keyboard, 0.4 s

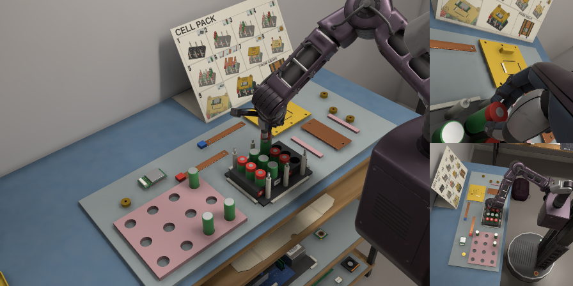R 98 732 891, -1 100 -1, 18 1 98, 19, tips 12 23 104, 20 55 105, 5 55 105, -9 36 47, -18 35 42. Base. Camera 1708, -3 65 76, 100 4 0

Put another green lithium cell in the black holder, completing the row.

> d1 f2 s2 i1 x15
